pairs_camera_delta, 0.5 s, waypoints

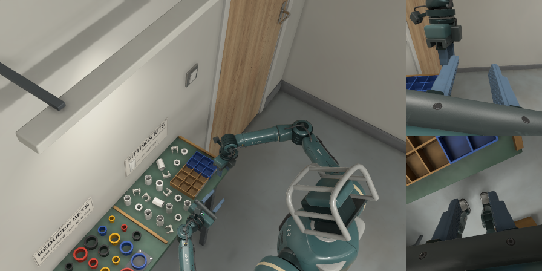R 90 157 2001, -8 61 79, 70 -53 48, 41. L 55 252 1821, 61 -61 51, 75 65 -12, 44. Base. Camera 1764, 8 -61 -78

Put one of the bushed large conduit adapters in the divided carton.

R: position x=+0 y=+0 z=+0 | L: position x=+3 y=+11 z=+4 rotation rx=-0.6 ry=-0.4 rz=+2.4
